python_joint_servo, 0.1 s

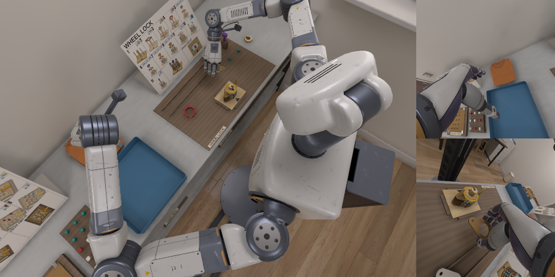R joints 79 73 -102 83 129 -75 -117, 441 -415 952, 9 4 -100, -37 93 0, 49, tips 15 15 124, 21 78 125, 4 79 125, -13 73 122, -28 75 109. L joints 87 37 -61 104 60 -98 57, 586 145 1243, 0 0 -100, -100 0 0, 96, tips 15 12 123, 21 -106 124, 4 -106 125, -13 -107 122, -28 -104 102. Torso joints 800. Base. Camera 185 232 1880, 15 -30 -94, -93 -37 -3
right.servo_j([1.376, 1.276, -1.786, 1.441, 2.245, -1.301, -2.042])
right.gripper.move(0.049)
right.move_thumb(0.015, 0.015, 0.124)
right.move_index(0.021, 0.078, 0.125)
right.move_middle(0.004, 0.079, 0.125)
right.move_ring(-0.013, 0.073, 0.122)
right.move_little(-0.028, 0.075, 0.109)
left.servo_j([1.515, 0.644, -1.071, 1.811, 1.047, -1.719, 0.987])
left.gripper.move(0.096)
left.move_thumb(0.015, 0.012, 0.123)
left.move_index(0.021, -0.106, 0.124)
left.move_middle(0.004, -0.106, 0.125)
left.move_ring(-0.013, -0.107, 0.122)
left.move_little(-0.028, -0.104, 0.102)
torso.move(0.800)
base.move(0.000, 0.000, 0.000)

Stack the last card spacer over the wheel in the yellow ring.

right.servo_j([1.460, 1.305, -1.795, 1.675, 2.107, -1.540, -2.211])
right.gripper.move(0.034)
right.move_thumb(0.015, 0.022, 0.124)
right.move_index(0.021, 0.074, 0.124)
right.move_middle(0.004, 0.076, 0.125)
left.servo_j([1.513, 0.645, -1.073, 1.812, 1.045, -1.718, 0.987])
torso.move(0.801)
